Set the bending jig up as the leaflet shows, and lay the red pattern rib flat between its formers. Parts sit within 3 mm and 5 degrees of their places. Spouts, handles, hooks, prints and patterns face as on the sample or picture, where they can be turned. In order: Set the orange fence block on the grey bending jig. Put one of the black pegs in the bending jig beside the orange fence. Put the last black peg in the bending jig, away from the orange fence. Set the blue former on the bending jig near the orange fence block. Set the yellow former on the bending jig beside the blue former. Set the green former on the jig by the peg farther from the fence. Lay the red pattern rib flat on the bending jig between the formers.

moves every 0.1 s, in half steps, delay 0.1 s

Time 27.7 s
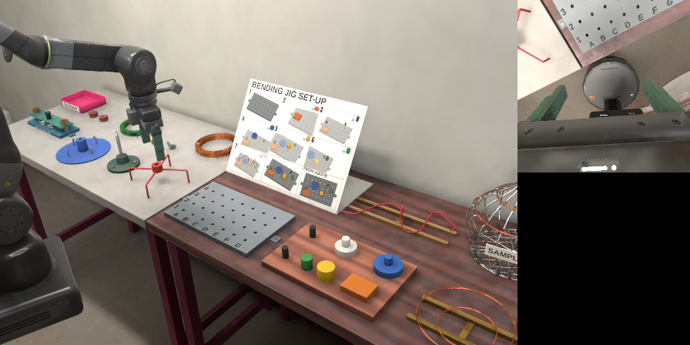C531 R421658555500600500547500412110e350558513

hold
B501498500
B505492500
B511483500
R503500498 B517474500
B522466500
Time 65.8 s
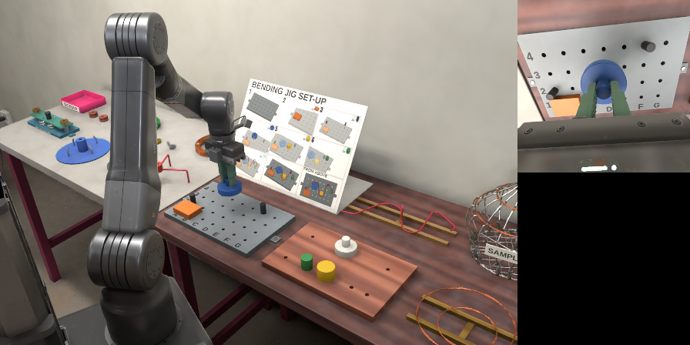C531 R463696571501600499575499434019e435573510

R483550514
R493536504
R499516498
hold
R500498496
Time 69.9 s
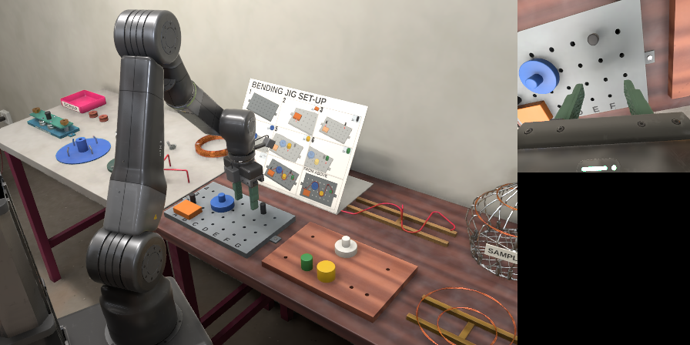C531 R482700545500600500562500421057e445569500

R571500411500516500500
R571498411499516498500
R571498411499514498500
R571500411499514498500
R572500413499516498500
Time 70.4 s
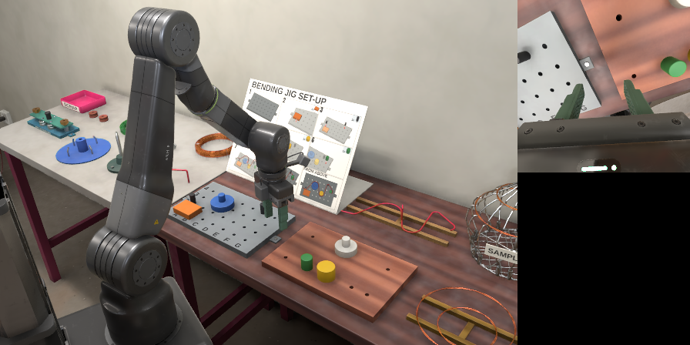C531 R499700524499600500551501414057e453568492

R572498413499516498500
R572498413499516498500
R569500415499516498500
R559508426500514500500
R549516440500510500500
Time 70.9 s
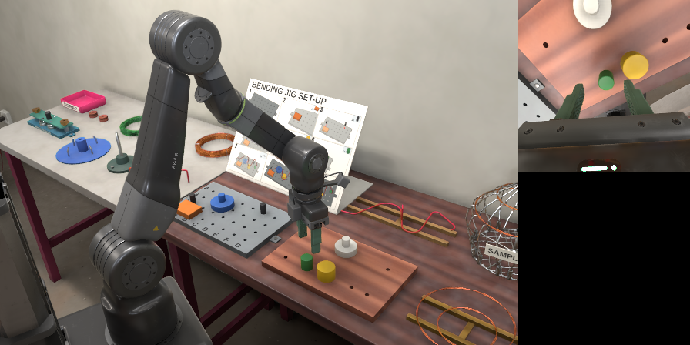C531 R518701500500600500537500407057e464569482

R529522464499506498500
R512526485
R502516496
hold
hold
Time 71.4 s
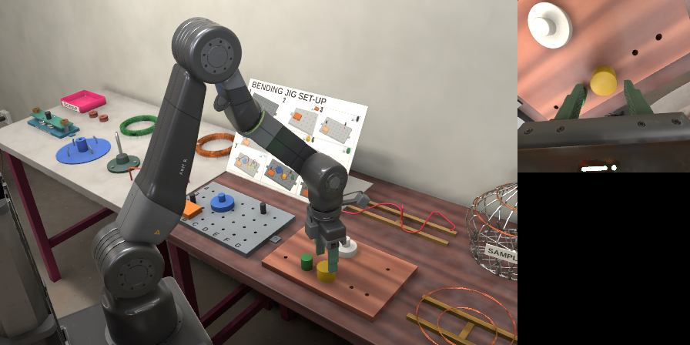C531 R525706491500600500533500405057e472572481

hold
hold
R498500501
R497500502
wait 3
R497520499
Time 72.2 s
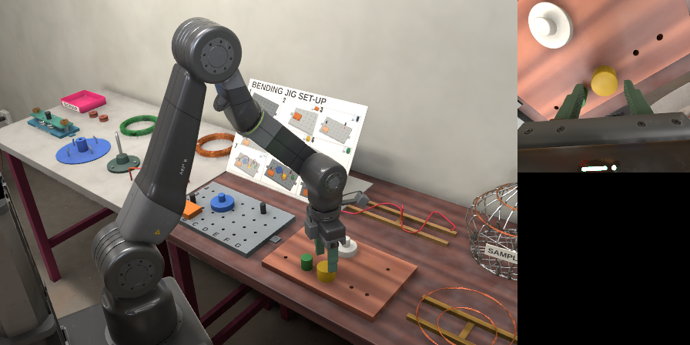C531 R525706492500600500533500405057e472572481

R496540498
R499544498
R499532498
R497516499
hold
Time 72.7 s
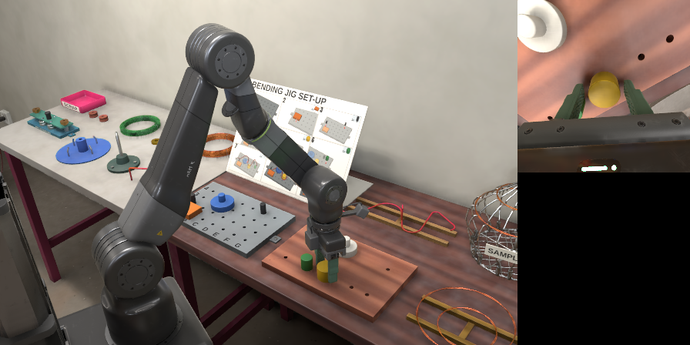C531 R525714491500600500533500405057e478576484

hold
R499498498500500500460
R499500498500500500460
R499500498500500500460
hold
R498498501500500500460
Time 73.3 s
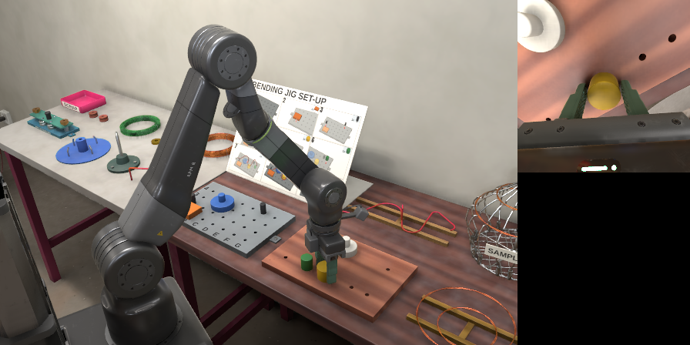C531 R525715491500600500533500405042e479577484

R498498501500500500490
R499498498500500500490
R499498498500500500490
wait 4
R497476499
R496454500
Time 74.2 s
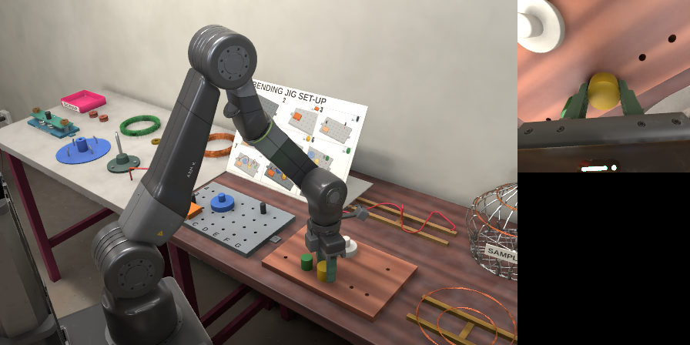C531 R525715491500600500533500405041e479577484

R488434510
R476428522
R457440544
R440462562
R429482572
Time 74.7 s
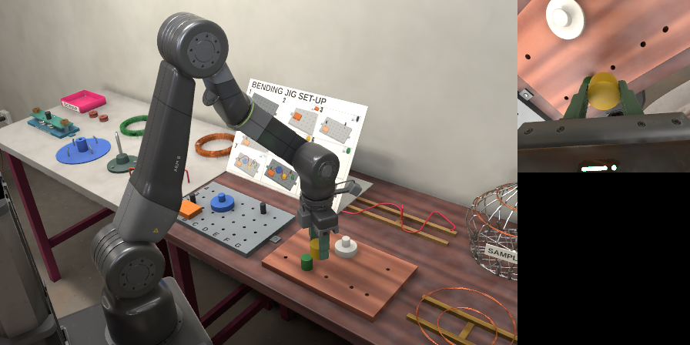C531 R520700497500600500533500405041e465568481

R427494575
R427500575
R427500575
R426498574
R426498574
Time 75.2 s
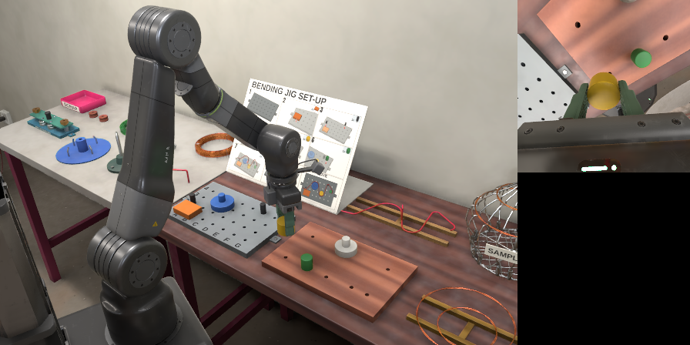C531 R499698519500600500533499405041e451566489

R427500575
R427500575
R427500575
R427500575
R431510573
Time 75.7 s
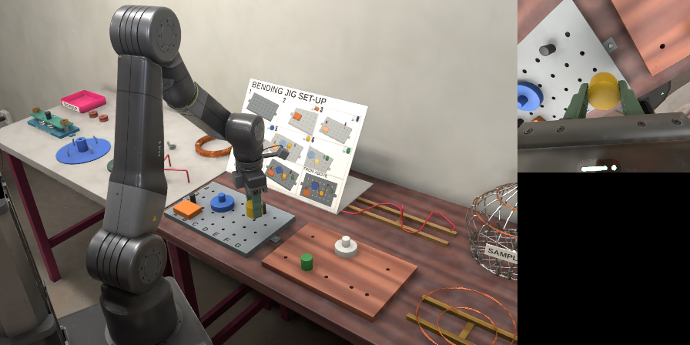C531 R480698540500600500533499405041e441567497

R435524566
R453540549
R472552530
R487548513
R497534502
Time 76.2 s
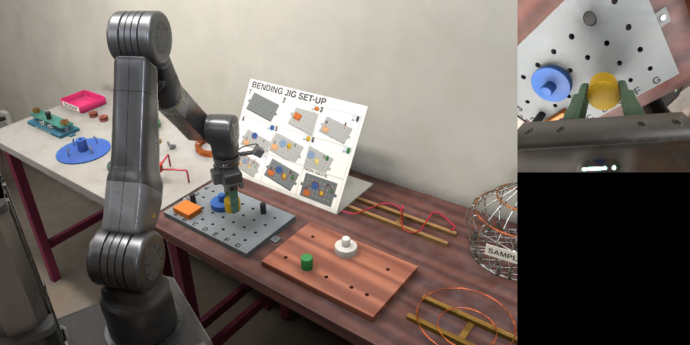C531 R467707554500600500533500405041e438573510

R501516497
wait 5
R501498497
hold
hold
R500498496
R501502494
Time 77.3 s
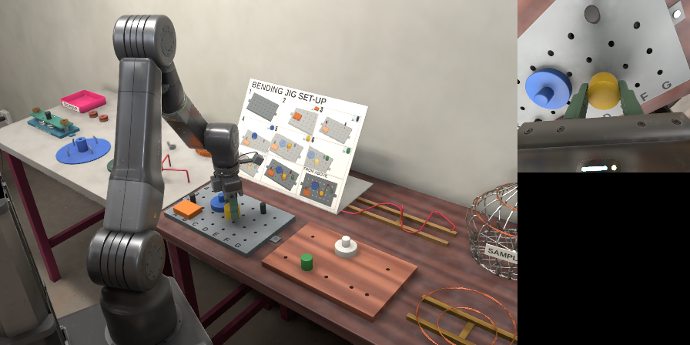C531 R467711554500600500533500405041e439574511

R502506496
R501508497
R499508498
R499508498
R501508497
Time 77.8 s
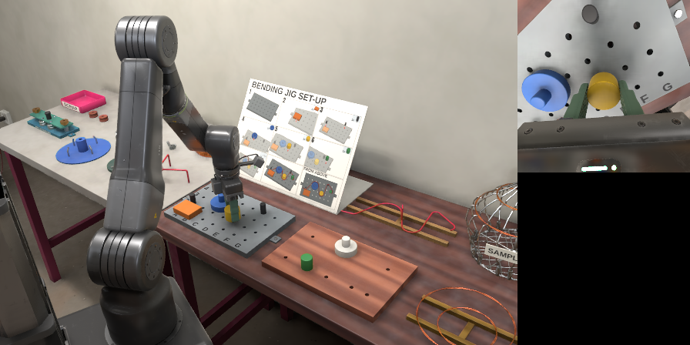C531 R467712554500600500533500405041e439575513

R501508497
R501508497
R501508497
R501506497500500500511
R501504497
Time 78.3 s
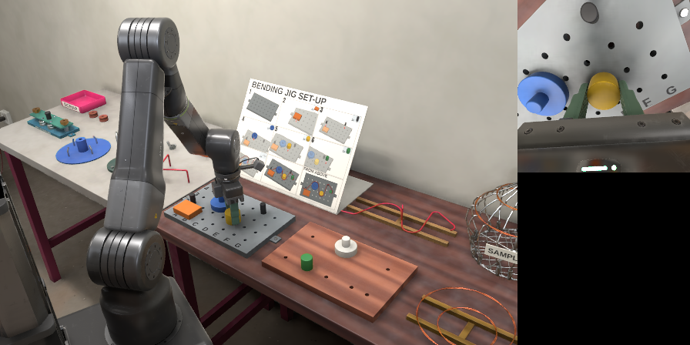C531 R467715554500600500533500405041e440577515

hold
hold
hold
hold
hold
hold
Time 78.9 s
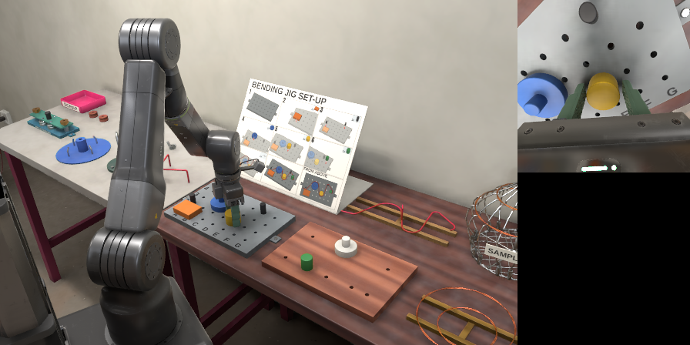C531 R467716554500600500533500405052e440577515

R501472497
R505446492
R519432474500494500500
R537434455500488500490
R555456438500482500500
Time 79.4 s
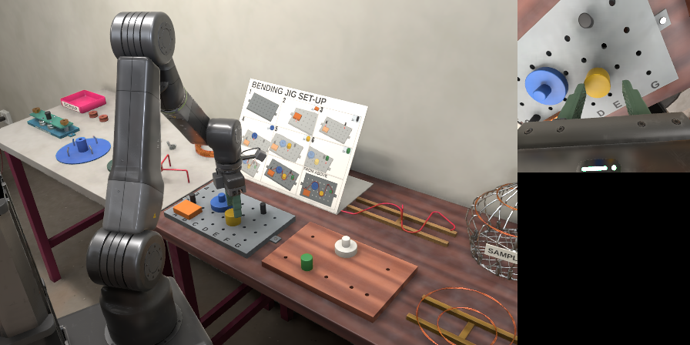C531 R470705550500600500536500407052e439572507

R565480427500480500500
R569494422499478498500
R571498421499478498500
R571498421499478498500
R571500421499478498500
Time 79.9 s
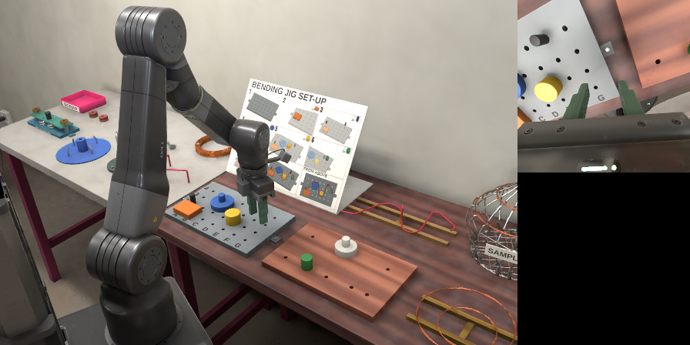C531 R488700530500600500553501415042e446567494

R571500421500478500500
R571500421500478500500
R569500422499478498500
R565502427499480498500
R555508438499482498500
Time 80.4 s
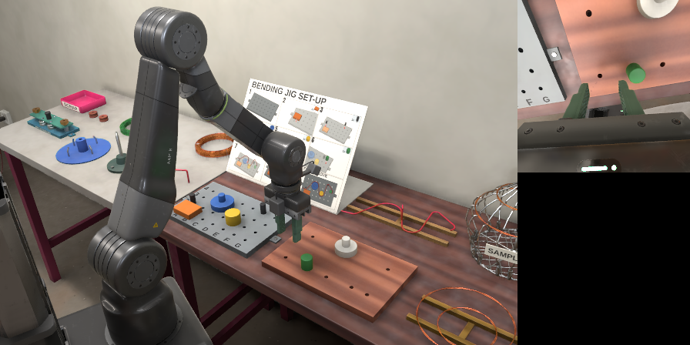C531 R506701509499600501569501428042e457567486

R542516451499486498500
R525524472499492498500
R511526488
R502516496
hold
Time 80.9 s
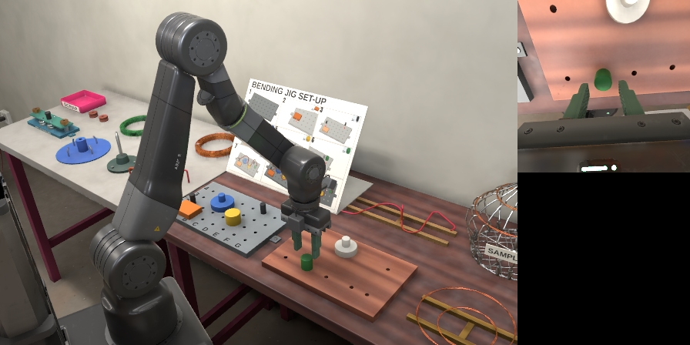C531 R515706500500600500575500434042e465570484

hold
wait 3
R496500500
hold
hold
hold
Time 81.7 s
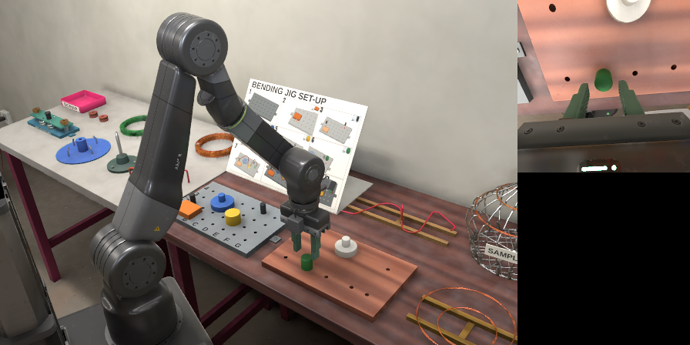C531 R514706500500600500575500434042e466570485

R498520501
R498540501
R498542501
R499532498
R499516498
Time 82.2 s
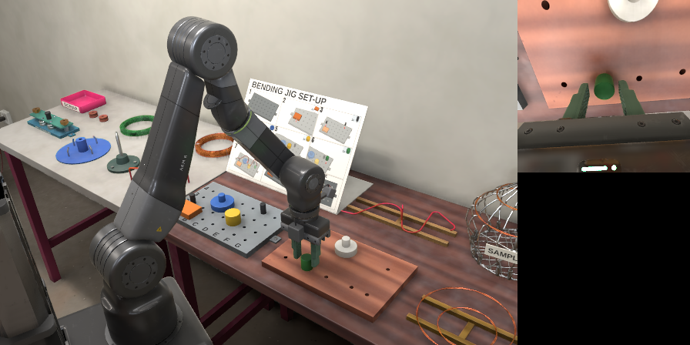C531 R514713501500600500575500434042e470573488

R499504498
hold
R497498499500500500460
R499498498500500500460
R499498498500500500460
hold
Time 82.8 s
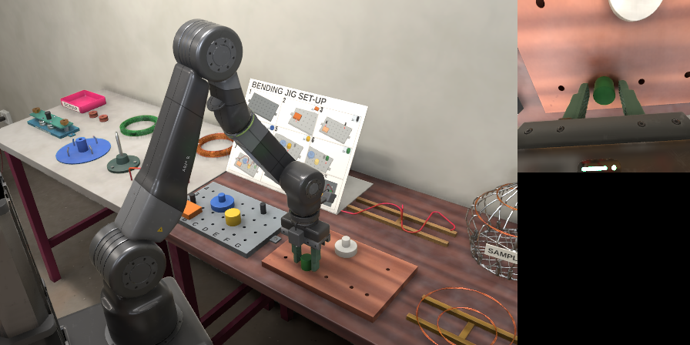C531 R514715500500600500575500434042e472575490

hold
R500498500500500500472
hold
R497500499
hold
hold
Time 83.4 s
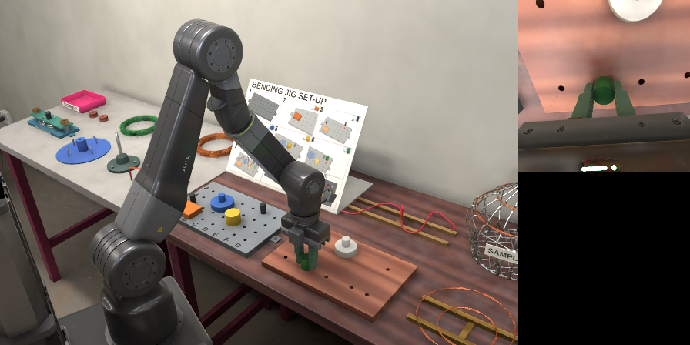C531 R514715501500600500575500434027e472575490

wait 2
R499476498
R498452501
R491432513
R482428531
R467442557
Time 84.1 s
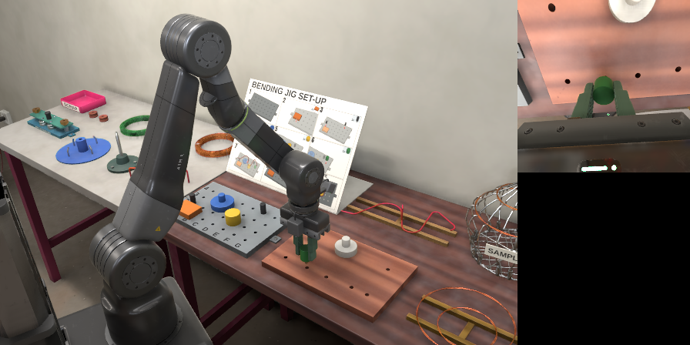C531 R514706502500600500575500434027e465570486

R455464579
R450482592
R448494593
R448500593
R448502593
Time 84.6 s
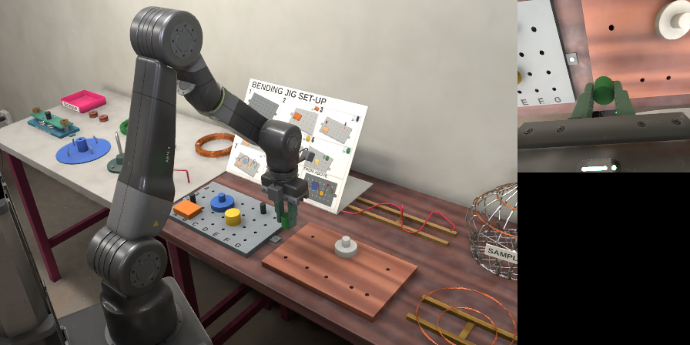C531 R503697523500600499575499434027e454567490

R449510590
R453522585
R466540562
R479552537
R489548516
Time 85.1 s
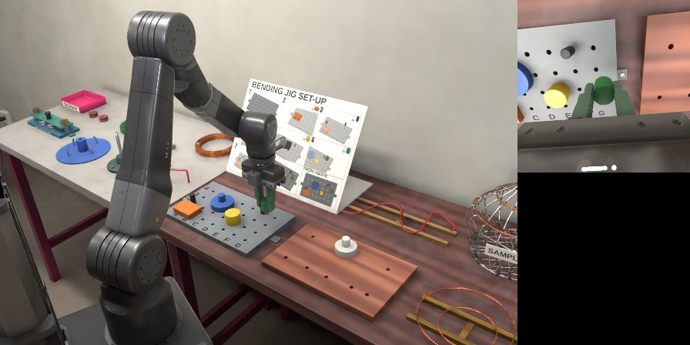C531 R490702546500600499575500434027e450572503

R496534505
R499516498
R500504496
hold
hold
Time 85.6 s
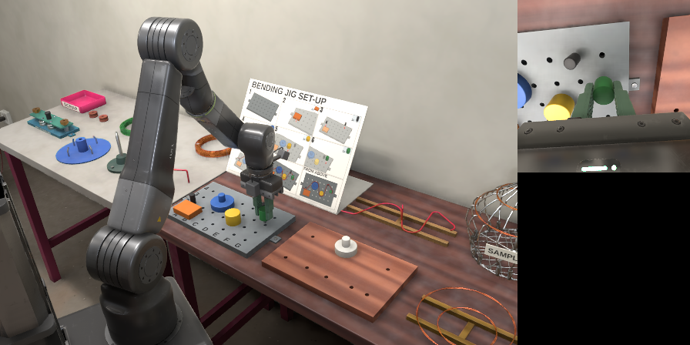C531 R489710548500600500575500434027e452576510

hold
hold
hold
R501498497
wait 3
R499500498
R499504498
R501508497
R500508496
